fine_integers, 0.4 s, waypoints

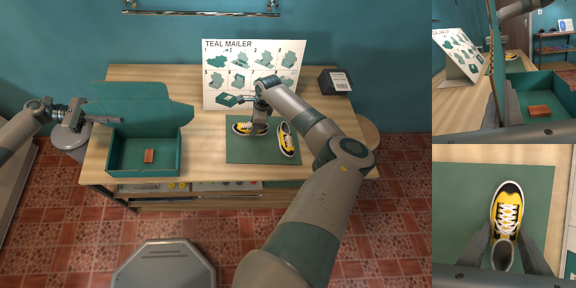R 671 -433 33, 0 0 -100, 99 -16 0, 48. L 645 94 153, -1 -99 -15, -100 0 5, 2. Base. Camera 190 -222 830, 45 -5 -89, -3 -100 4
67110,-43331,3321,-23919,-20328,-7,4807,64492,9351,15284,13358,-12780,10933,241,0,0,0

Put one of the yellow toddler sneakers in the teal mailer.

67152,-43309,5072,-23965,-20367,-8,3806,64554,9310,15283,13341,-12730,10928,0,-2,1,-2
